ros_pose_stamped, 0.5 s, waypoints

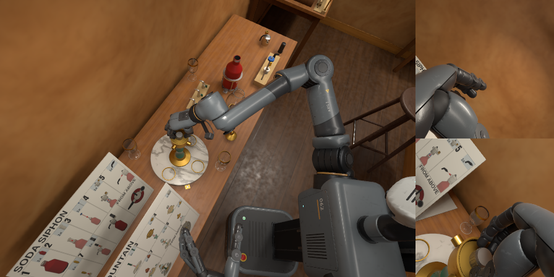R 603 -287 256, -1 -1 -100, 100 6 -1, 28, tips 17 24 123, 26 69 125, 6 69 124, -13 41 62. L 476 54 496, 20 -98 7, -98 -20 -2, 96, tips 17 13 122, 29 -106 123, 6 -107 125, -18 -107 121. Base. Camera 537 85 1012, -5 -44 -90, -99 -10 10
right_pose: {position: {x: 0.6035, y: -0.2873, z: 0.2563}, orientation: {x: 0.686, y: 0.727, z: -0.006, w: 0.001}}
right_gripper: {position: 0.0279}
right_thumb: {thumb_x: 0.0173, thumb_y: 0.0244, thumb_z: 0.1232}
right_index: {index_x: 0.0255, index_y: 0.0689, index_z: 0.1251}
right_middle: {middle_x: 0.0056, middle_y: 0.0687, middle_z: 0.1245}
right_ring: {ring_x: -0.0133, ring_y: 0.0408, ring_z: 0.0618}
left_pose: {position: {x: 0.4763, y: 0.0538, z: 0.4958}, orientation: {x: 0.525, y: -0.437, z: 0.569, w: 0.458}}
left_gripper: {position: 0.0960}
left_thumb: {thumb_x: 0.0168, thumb_y: 0.0126, thumb_z: 0.1220}
left_index: {index_x: 0.0291, index_y: -0.1060, index_z: 0.1235}
left_middle: {middle_x: 0.0056, middle_y: -0.1069, middle_z: 0.1246}
left_ring: {ring_x: -0.0180, ring_y: -0.1070, ring_z: 0.1210}
base: {forward: 0.0000, left: 0.0000, turn_left: 0.000}

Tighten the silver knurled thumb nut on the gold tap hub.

right_pose: {position: {x: 0.6040, y: -0.2893, z: 0.2557}, orientation: {x: 0.330, y: 0.944, z: -0.004, w: 0.000}}
right_gripper: {position: 0.0274}
right_thumb: {thumb_x: 0.0174, thumb_y: 0.0247, thumb_z: 0.1227}
right_index: {index_x: 0.0253, index_y: 0.0679, index_z: 0.1250}
right_middle: {middle_x: 0.0056, middle_y: 0.0682, middle_z: 0.1244}
right_ring: {ring_x: -0.0135, ring_y: 0.0414, ring_z: 0.0618}
left_pose: {position: {x: 0.4763, y: 0.0544, z: 0.4960}, orientation: {x: 0.525, y: -0.437, z: 0.569, w: 0.458}}
base: {forward: -0.0001, left: 0.0000, turn_left: 0.000}
